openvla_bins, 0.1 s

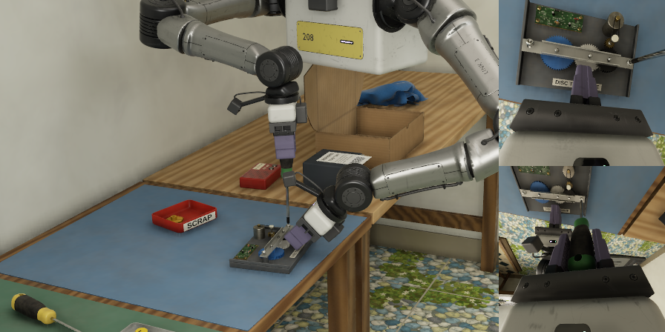R 75 -34 1702, 9 95 31, 9 -32 94, 32. L 93 148 1680, -63 62 47, 36 -31 88, 0. Base. Camera 707, -5 -95 -31

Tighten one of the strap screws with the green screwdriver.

128 128 128 126 87 114 0 128 128 128 128 128 128 1 128 128 128
